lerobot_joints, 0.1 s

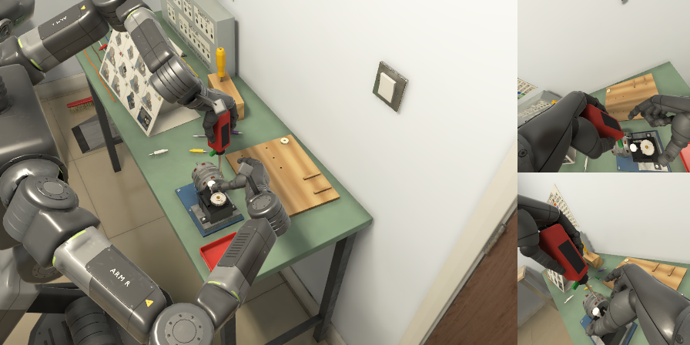R joints 55 66 -61 105 135 -44 2, 423 -155 190, -38 79 -48, 90 44 2, 60, tips 15 -4 125, 15 98 126, 6 44 74, -10 40 66, -22 39 59. L joints 116 -4 -94 91 79 -99 112, 430 -101 278, 0 0 -100, -94 -35 0, 36, tips 15 -20 124, 21 -70 125, 4 -71 125, -13 -68 122, -27 -67 109. Torso joints 286. Base. Camera 84 -839 992, 36 59 -72, 86 -50 3
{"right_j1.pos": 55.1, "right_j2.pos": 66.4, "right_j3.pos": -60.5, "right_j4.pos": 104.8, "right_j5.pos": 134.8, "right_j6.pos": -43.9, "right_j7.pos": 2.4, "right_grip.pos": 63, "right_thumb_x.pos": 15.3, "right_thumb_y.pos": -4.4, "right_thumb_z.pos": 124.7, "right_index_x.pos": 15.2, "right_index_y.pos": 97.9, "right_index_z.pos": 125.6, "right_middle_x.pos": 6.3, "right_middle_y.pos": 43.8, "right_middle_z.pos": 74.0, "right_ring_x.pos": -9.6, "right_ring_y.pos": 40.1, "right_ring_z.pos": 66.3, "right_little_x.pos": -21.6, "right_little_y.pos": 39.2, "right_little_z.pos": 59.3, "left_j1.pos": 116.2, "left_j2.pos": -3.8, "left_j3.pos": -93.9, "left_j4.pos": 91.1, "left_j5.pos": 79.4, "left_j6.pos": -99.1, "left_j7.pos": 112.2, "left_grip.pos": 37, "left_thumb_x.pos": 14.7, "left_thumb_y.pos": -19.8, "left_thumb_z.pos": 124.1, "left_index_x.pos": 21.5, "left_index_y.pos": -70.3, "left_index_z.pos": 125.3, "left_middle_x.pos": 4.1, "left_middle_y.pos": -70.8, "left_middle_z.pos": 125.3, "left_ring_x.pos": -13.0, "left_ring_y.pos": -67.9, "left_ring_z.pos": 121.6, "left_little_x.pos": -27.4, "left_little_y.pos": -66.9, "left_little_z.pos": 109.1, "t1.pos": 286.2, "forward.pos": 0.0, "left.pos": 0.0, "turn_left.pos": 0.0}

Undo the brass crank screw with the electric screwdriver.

{"right_j1.pos": 56.9, "right_j2.pos": 65.5, "right_j3.pos": -63.8, "right_j4.pos": 105.8, "right_j5.pos": 125.7, "right_j6.pos": -45.2, "right_j7.pos": 2.3, "right_grip.pos": 62, "right_thumb_x.pos": 15.3, "right_thumb_y.pos": -4.4, "right_thumb_z.pos": 124.7, "right_index_x.pos": 14.7, "right_index_y.pos": 97.4, "right_index_z.pos": 125.6, "right_middle_x.pos": 6.3, "right_middle_y.pos": 43.8, "right_middle_z.pos": 74.2, "right_ring_x.pos": -9.6, "right_ring_y.pos": 40.1, "right_ring_z.pos": 66.5, "right_little_x.pos": -21.4, "right_little_y.pos": 39.3, "right_little_z.pos": 59.1, "left_j1.pos": 116.4, "left_j2.pos": -3.8, "left_j3.pos": -93.7, "left_j4.pos": 91.0, "left_j5.pos": 79.5, "left_j6.pos": -99.2, "left_j7.pos": 112.1, "left_grip.pos": 22, "left_thumb_x.pos": 16.7, "left_thumb_y.pos": -58.1, "left_thumb_z.pos": 110.0, "left_index_x.pos": 20.1, "left_index_y.pos": -48.2, "left_index_z.pos": 118.2, "left_middle_x.pos": 4.5, "left_middle_y.pos": -58.1, "left_middle_z.pos": 121.0, "left_ring_x.pos": -12.0, "left_ring_y.pos": -62.4, "left_ring_z.pos": 119.8, "left_little_x.pos": -27.3, "left_little_y.pos": -66.8, "left_little_z.pos": 109.1, "t1.pos": 286.1, "forward.pos": -0.1, "left.pos": 0.2, "turn_left.pos": 0.0}
